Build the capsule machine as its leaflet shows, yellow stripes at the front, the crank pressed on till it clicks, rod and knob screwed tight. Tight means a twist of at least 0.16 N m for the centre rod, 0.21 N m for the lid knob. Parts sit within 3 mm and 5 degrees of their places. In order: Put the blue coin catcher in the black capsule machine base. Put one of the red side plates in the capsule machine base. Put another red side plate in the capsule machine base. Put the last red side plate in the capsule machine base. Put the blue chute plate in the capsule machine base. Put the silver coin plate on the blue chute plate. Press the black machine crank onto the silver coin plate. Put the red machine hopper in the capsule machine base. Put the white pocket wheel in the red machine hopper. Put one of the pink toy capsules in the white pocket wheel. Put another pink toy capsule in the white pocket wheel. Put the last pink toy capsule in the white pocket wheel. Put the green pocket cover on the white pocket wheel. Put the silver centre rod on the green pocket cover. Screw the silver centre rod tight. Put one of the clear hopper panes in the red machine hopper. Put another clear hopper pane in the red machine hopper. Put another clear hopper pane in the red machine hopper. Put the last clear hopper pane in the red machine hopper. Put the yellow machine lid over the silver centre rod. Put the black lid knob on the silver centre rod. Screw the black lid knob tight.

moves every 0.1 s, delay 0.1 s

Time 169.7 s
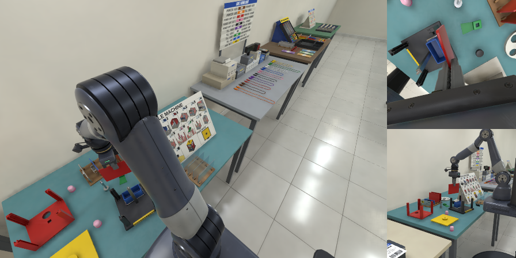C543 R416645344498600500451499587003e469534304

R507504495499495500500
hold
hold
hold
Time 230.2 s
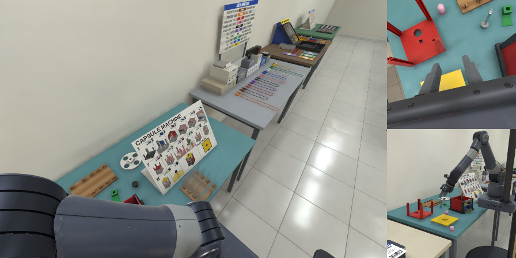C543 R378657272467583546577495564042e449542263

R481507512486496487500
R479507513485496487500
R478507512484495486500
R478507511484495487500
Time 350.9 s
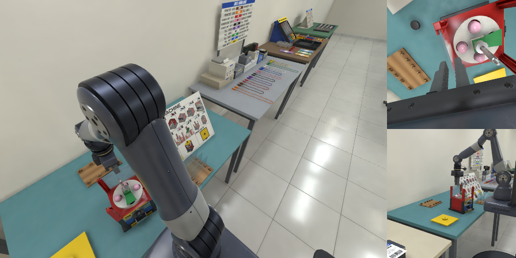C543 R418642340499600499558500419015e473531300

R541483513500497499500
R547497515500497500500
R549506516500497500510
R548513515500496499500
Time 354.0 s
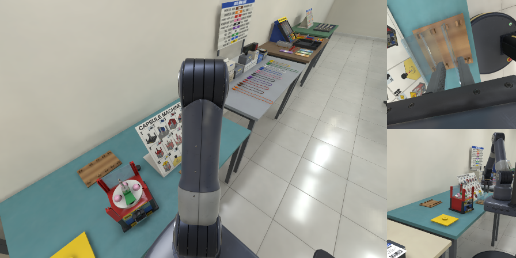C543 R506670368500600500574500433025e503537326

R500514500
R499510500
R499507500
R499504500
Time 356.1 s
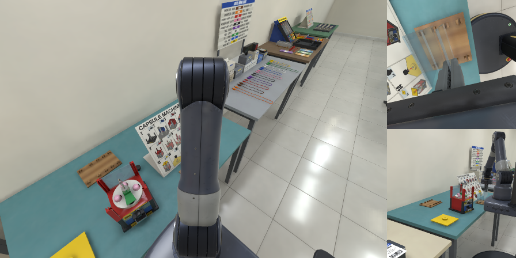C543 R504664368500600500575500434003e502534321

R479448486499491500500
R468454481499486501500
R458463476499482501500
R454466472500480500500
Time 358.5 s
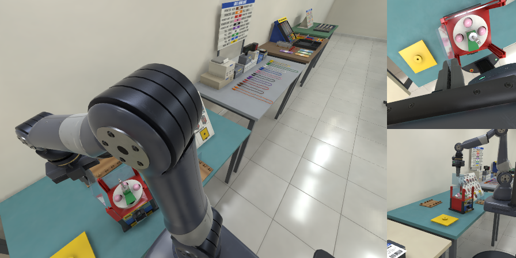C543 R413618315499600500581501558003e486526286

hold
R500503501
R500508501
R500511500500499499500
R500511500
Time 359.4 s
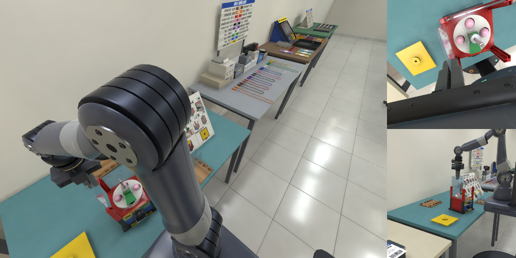C543 R412625315500600500581500558003e482527287

R501523501
R500526500
R500527500
R500527500
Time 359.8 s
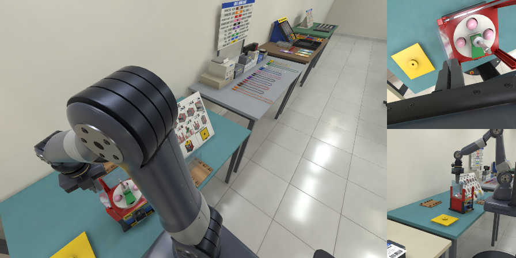C543 R412635315500600500581500558003e477528289

R500524500
R500519500
R500513500
R500510500
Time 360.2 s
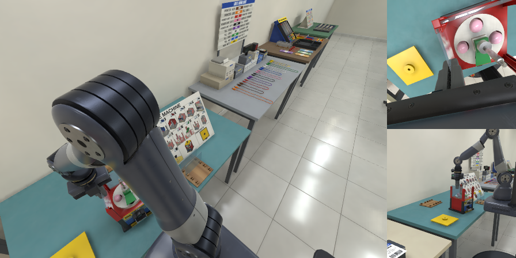C543 R412645315500600500581500558003e471530292

R500506500
hold
hold
R500500500
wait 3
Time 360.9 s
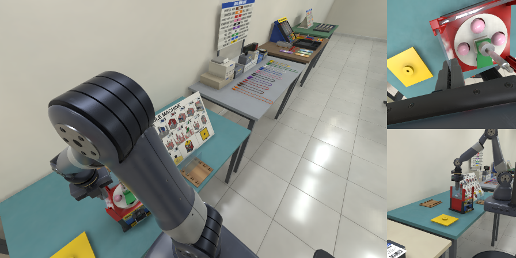C543 R412648315500600500581500558003e470531292

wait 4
R500500500500500500515
R500500500500500500512
hold
hold
R502497500
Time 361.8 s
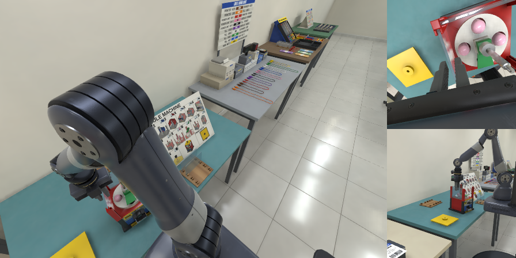C543 R412648315500600500581500558015e469531292

R501489500
R502479501
R506467504500502500500
R513461509500506500500
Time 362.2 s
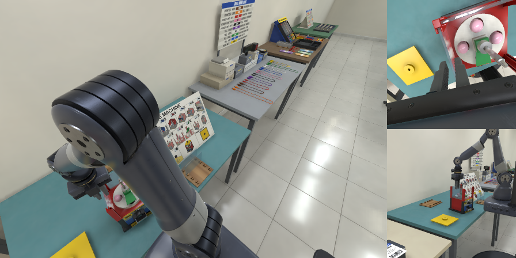C543 R412645315500600500581500558015e473530291

R526461517500512500500
R538467526500517500510
R546486532500520500500
R551503535500523500500
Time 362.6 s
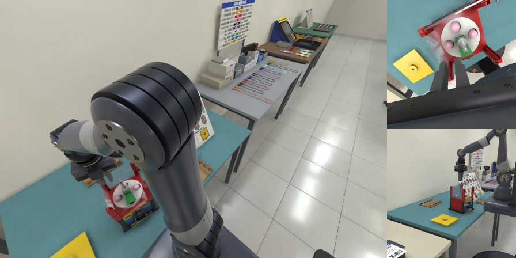C543 R423627323499600500590501544015e487526287

R551516535500523499500
R551525535500523499500
R549528534500522499500
R549528534500522499500
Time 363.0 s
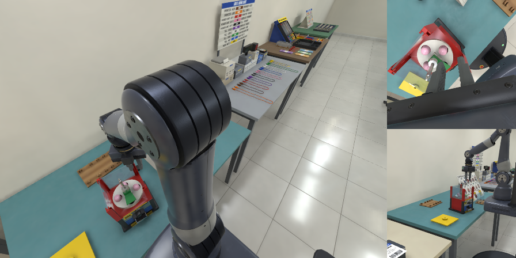C543 R445632338499600500599501511025e493525288

R549529534501522499500
R549529534501522499500
R549529534501522499500
R549528535501522499500
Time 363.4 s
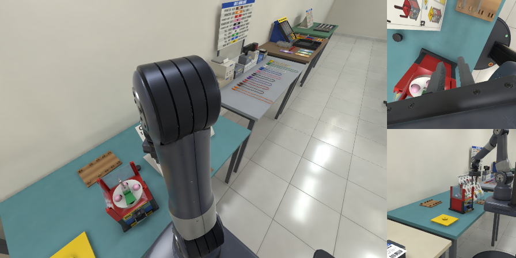C543 R463643351499600499598501482025e492527298

R548528534500522499500
R547528533500521500500
R541524528501518500500
R534520523501515499500
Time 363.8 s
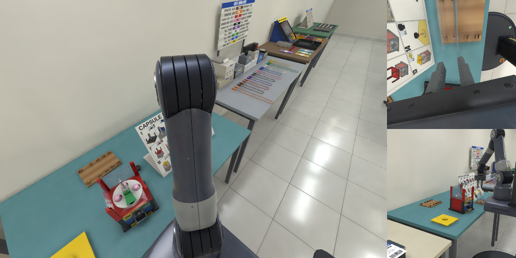C543 R487657367499600499585501447025e495532315

R524515517501511499500
R515510511501507499500
R507504505
R502501501
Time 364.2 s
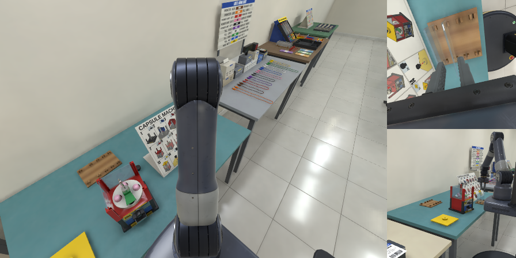C543 R498663375499600500575501433025e499536324

hold
hold
R500508499499501500500
R499516498
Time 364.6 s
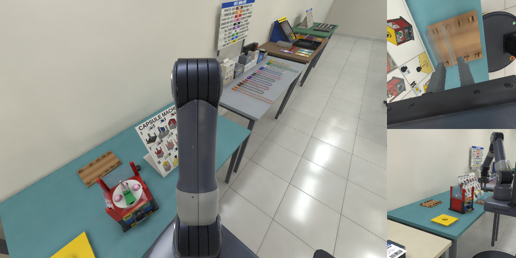C543 R499664375500600500574500433025e500536325

R499520499
R499520499
R500517499
R500513499
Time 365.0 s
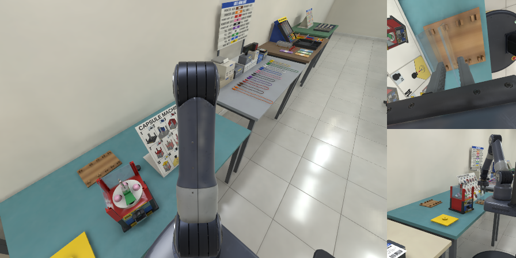C543 R499672375500600499574500432025e499540331

R500509500
R500507500
hold
R500501500
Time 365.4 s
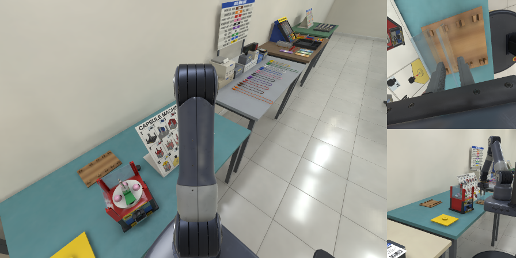C543 R499677375500600499574500432025e499543335

R500500500500500500475
hold
hold
hold
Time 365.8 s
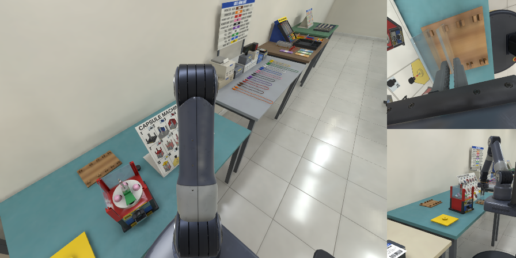C543 R499677375500600499574500432006e499543335

hold
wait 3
R500491499
R500482499
R499477499
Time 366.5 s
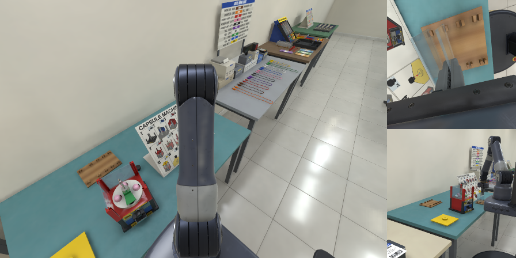C543 R499676375500600499574500432003e499543334

R498475498500499500500
R495468496500496499500
R492461493500494500500
R489456491500492500500
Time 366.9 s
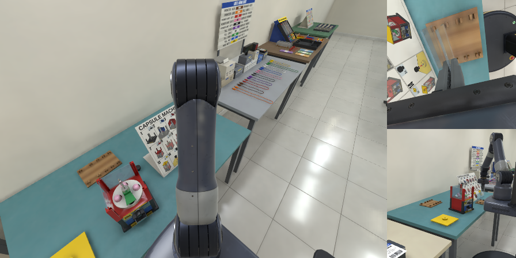C543 R497664374500600500576500435003e499536324

R485454489500490500500
R476459484500484500500
R469469478500478500500
R464473474500475500500
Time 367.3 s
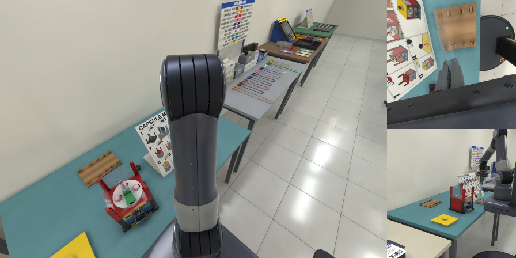C543 R492647370500600500584500445003e497529307

R463475473499475501500
R463476474499475501500
R462476474499474501500
R462476474500474500500
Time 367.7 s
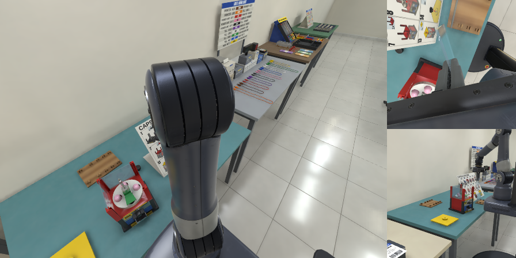C543 R473633357500600501599500484003e496526292

R463477474500474500500
R462476473499473501500
R462478474499474501500
R464484476500476500500
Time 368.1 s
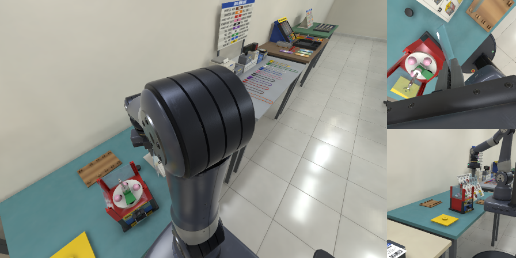C543 R459624347500600501598499519003e498525283

R467492478500478500500
R476500484499483501500
R484504490499489501500
R492504496
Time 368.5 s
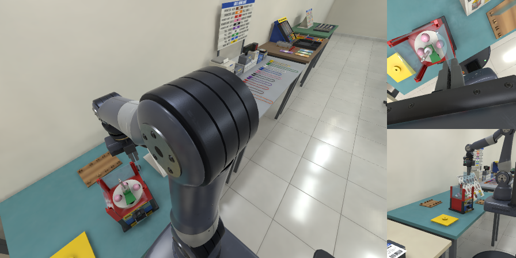C543 R443618336500600501584500554003e498525282

R498501499500498500500
hold
hold
hold
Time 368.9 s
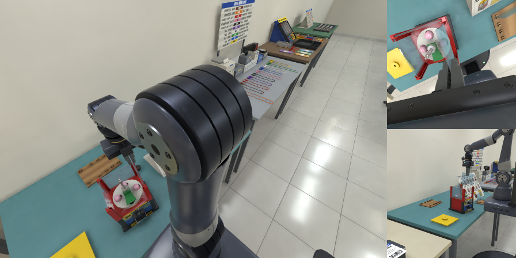C543 R441619335500600501581500558003e497525283

hold
hold
R501500501
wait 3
R500505502
R501510503500500501500
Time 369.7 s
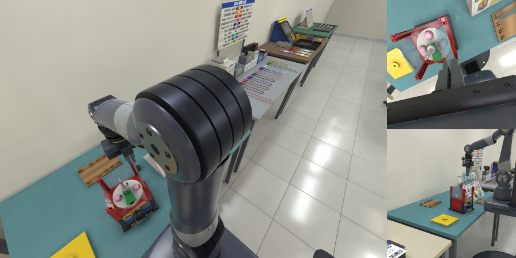C543 R441619335500600501581500558003e497525283

R501511502
R500509501
R500509500
R501511500
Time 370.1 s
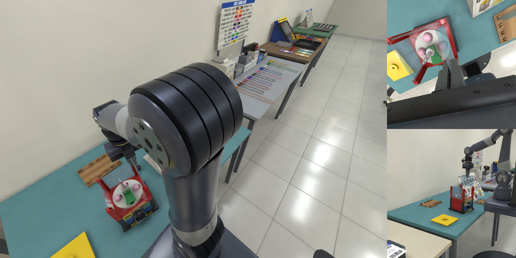C543 R441624336499600501581501558003e495525285

R500516500
R500521500
R500524500
R500526500
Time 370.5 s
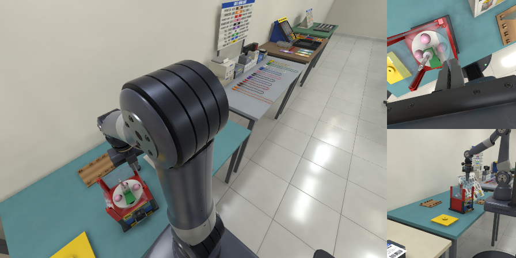C543 R441632336499600501581500558003e492525287

R500527500
R500526500
R500520500
R500514500
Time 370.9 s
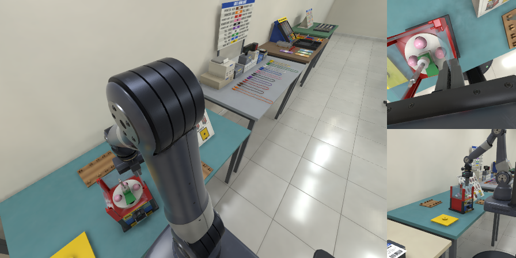C543 R441643336499600501581500558003e486527293

R500510500
R500508500
R500505500
hold
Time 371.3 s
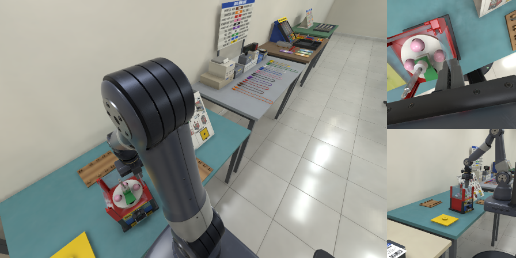C543 R441648336499600501581500558003e483528296

hold
R500500500500500500500
hold
hold
hold
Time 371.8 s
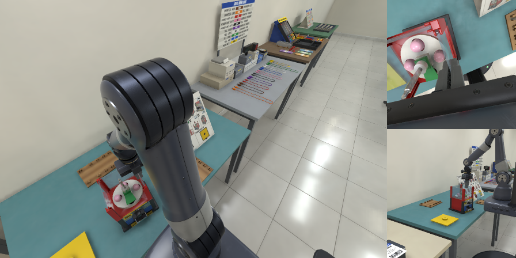C543 R441648336500600500581500558003e483528296

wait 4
R500500500500500500514
R500500500500500500512
hold
hold
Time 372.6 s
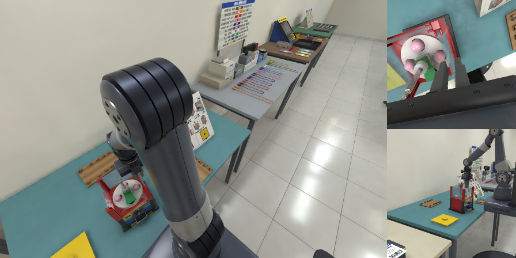C543 R441648336500600500581500558015e483528297

R501499500
R501493500
R501485499500501501500
R505475503500504501500
R511469509500508500500
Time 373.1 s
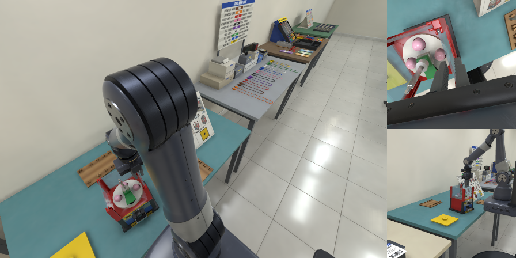C543 R441645336499600500582501558015e485527294

R520478518500515500500
R530498526500522500500
R534513530500526500500
R536520531500527499510
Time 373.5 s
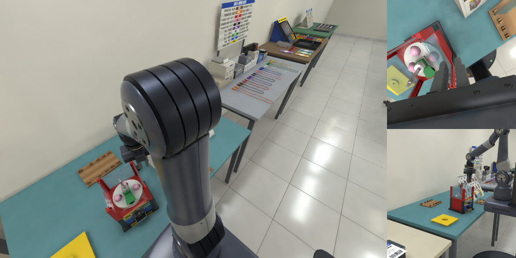C543 R449637343499600500592501539015e491526292

R536522531500527499500
R535522531500527499500
R535522531500527499500
R536523531501527500500
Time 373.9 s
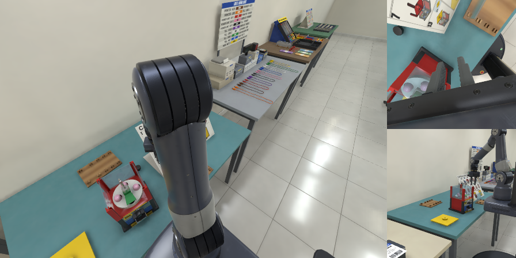C543 R463645355499600499600501503025e490528302

R536523531501527500500
R535523531500527499500
R534522530500526499500
R531520527501524499500
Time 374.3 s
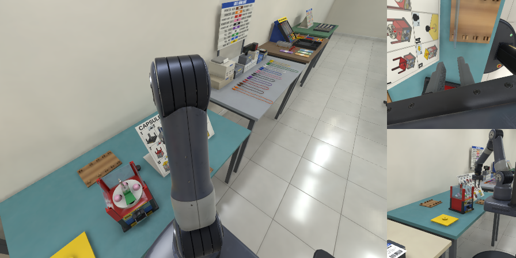C543 R480656370499600499591501458025e492533317

R524516521501519499500
R517511515500513499500
R510506509501507500500
R504502503501502500500
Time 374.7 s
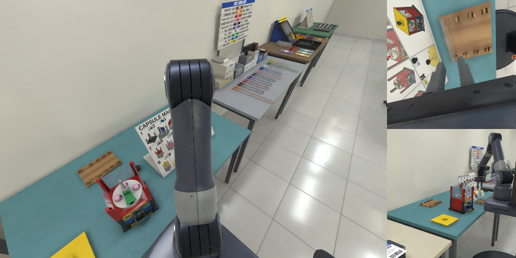C543 R491663380499600499575500434025e496538327

hold
hold
hold
hold
hold
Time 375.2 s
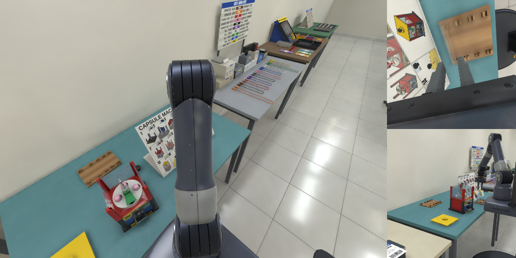C543 R492664381499600500574501432025e497538328

R499500499
hold
hold
R500501499
R500507500
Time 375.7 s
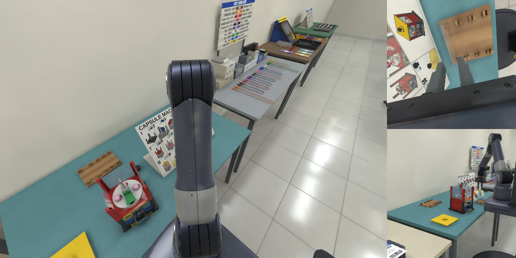C543 R492664380499600500574501433025e496538328

R499514500500500499500
R499519500
R500520500
R501517500
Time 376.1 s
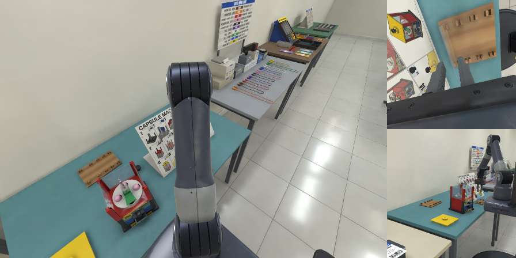C543 R492671381500600500574500433025e496541332

R500513500
R500510499
R500507499
R500503500
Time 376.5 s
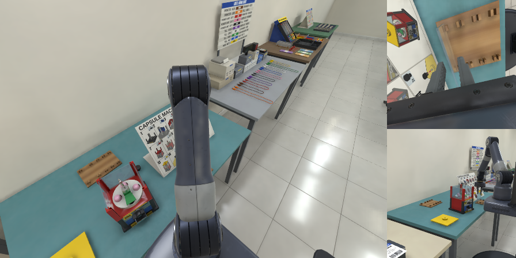C543 R492676380500600500574500433025e495545337

hold
hold
R500499499500500500475
hold
hold
